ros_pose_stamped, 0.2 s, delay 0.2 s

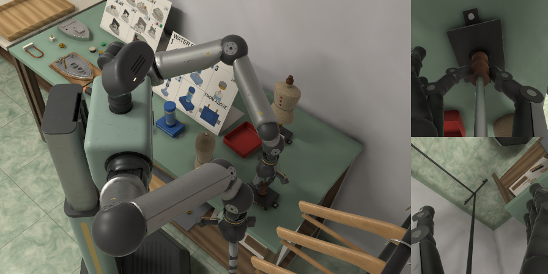R 345 -340 303, 0 1 -100, 0 100 1, 126, tips 0 -75 145, 23 74 147, 0 74 147, -23 74 147. L 537 14 73, 0 -1 -100, -88 -47 0, 21, tips 0 21 145, 23 -77 145, 0 -18 146, -23 -84 143. Base. Camera 192 -897 1381, 8 66 -74, 100 -8 4
right_pose: {position: {x: 0.3450, y: -0.3400, z: 0.3032}, orientation: {x: 0.000, y: -1.000, z: -0.004, w: 0.002}}
right_gripper: {position: 0.1261}
right_thumb: {thumb_x: 0.0000, thumb_y: -0.0753, thumb_z: 0.1451}
right_index: {index_x: 0.0230, index_y: 0.0737, index_z: 0.1467}
right_middle: {middle_x: 0.0000, middle_y: 0.0737, middle_z: 0.1467}
right_ring: {ring_x: -0.0230, ring_y: 0.0736, ring_z: 0.1467}
left_pose: {position: {x: 0.5375, y: 0.0136, z: 0.0734}, orientation: {x: 0.857, y: -0.515, z: 0.003, w: 0.003}}
left_gripper: {position: 0.0205}
left_thumb: {thumb_x: 0.0000, thumb_y: 0.0206, thumb_z: 0.1448}
left_index: {index_x: 0.0230, index_y: -0.0774, index_z: 0.1449}
left_middle: {middle_x: 0.0000, middle_y: -0.0176, middle_z: 0.1461}
left_ring: {ring_x: -0.0230, ring_y: -0.0840, ring_z: 0.1432}
base: {forward: 0.0000, left: 0.0000, turn_left: 0.000}

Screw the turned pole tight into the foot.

right_pose: {position: {x: 0.3451, y: -0.3402, z: 0.3031}, orientation: {x: 0.000, y: -1.000, z: -0.004, w: 0.003}}
right_index: {index_x: 0.0230, index_y: 0.0736, index_z: 0.1468}
left_pose: {position: {x: 0.5375, y: 0.0135, z: 0.0728}, orientation: {x: 0.907, y: -0.422, z: 0.002, w: 0.002}}
left_gripper: {position: 0.0237}
left_thumb: {thumb_x: 0.0000, thumb_y: 0.0227, thumb_z: 0.1450}
left_index: {index_x: 0.0230, index_y: -0.0775, index_z: 0.1448}
left_middle: {middle_x: 0.0000, middle_y: -0.0185, middle_z: 0.1460}
left_ring: {ring_x: -0.0230, ring_y: -0.0821, ring_z: 0.1448}
